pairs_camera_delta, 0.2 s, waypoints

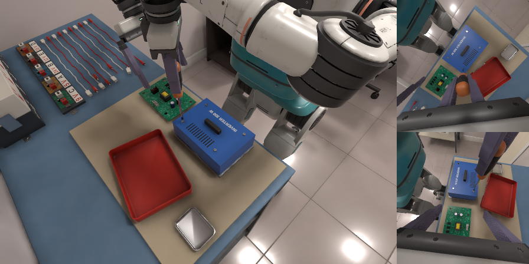R -99 -176 667, 38 79 49, -74 57 -35, 128. L -54 -119 547, 5 57 82, -4 82 -56, 29. Base. Camera 614, -5 -57 -82

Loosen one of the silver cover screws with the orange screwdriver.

R: position x=+0 y=+0 z=+0 | L: position x=+0 y=+0 z=+0 rotation rx=+0.1 ry=+0.2 rz=+0.2 grip=-29 | base forward=+0 left=+0 turn_left=+0.0
